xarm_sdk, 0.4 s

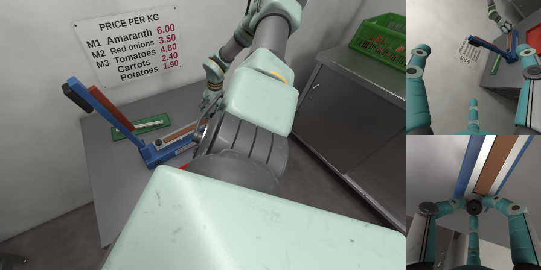R 182 -663 98, 0 0 -100, 69 -72 0, 34, tips 0 -25 146, 22 13 146, -21 13 146. L 458 45 444, -9 -99 -7, -91 11 -41, 142, tips 0 82 147, 71 -41 147, -71 -41 147. Base. Head -73 51. Camera 47 -75 689, 19 -60 -77, -95 -30 0
right.set_servo_cartesian([182.3, -663.0, 97.9, -180.0, -0.1, 43.6])
right.set_gripper_position(203)
right.move_thumb(0.0, -24.9, 146.3)
right.move_index(21.7, 12.5, 146.2)
right.move_middle(-21.3, 13.2, 146.2)
left.set_servo_cartesian([458.5, 44.5, 443.7, -99.9, -65.5, -176.3])
left.set_gripper_position(850)
left.move_thumb(0.0, 82.0, 146.6)
left.move_index(71.1, -41.1, 146.5)
left.move_middle(-71.1, -41.0, 146.5)
base.move(0.0, 0.0, 0.0)
head.move(-72.6, 50.7)

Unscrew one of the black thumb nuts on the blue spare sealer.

right.set_servo_cartesian([183.7, -664.2, 99.1, -179.8, 0.0, 7.0])
right.set_gripper_position(214)
right.move_thumb(0.0, -25.9, 146.3)
right.move_index(22.8, 12.6, 146.3)
right.move_middle(-22.4, 12.9, 146.2)
left.set_servo_cartesian([458.4, 44.7, 443.8, -99.7, -65.5, -176.4])
base.move(-0.1, -0.2, 0.0)
